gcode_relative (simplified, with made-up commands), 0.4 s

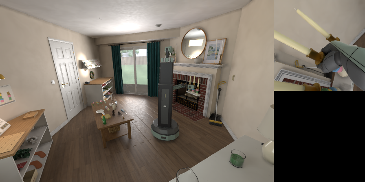R 250 -516 262, 88 -47 -9, -48 -85 -22, 0, tips 18 52 146, 29 68 149, 8 66 147, -14 52 67. Base. Camera -2172 -127 853, 91 30 -29, 30 -95 -4

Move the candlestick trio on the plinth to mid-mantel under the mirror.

M100 (base) 5.2 0.0 0.2
